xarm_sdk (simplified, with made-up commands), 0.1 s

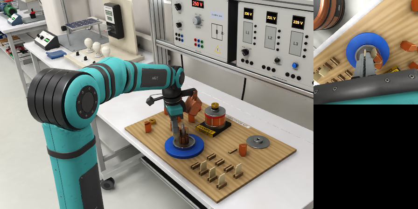R 508 350 104, 0 0 -100, 23 97 0, 2. Camera 30 -612 796, 35 81 -47, 90 -44 -9
arm.set_servo_cartesian([508.4, 349.9, 104.2, -179.9, 0.3, 166.7])
arm.set_gripper_position(18)

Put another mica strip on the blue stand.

arm.set_servo_cartesian([509.0, 349.7, 96.9, -180.0, 0.3, 166.7])
arm.set_gripper_position(3)
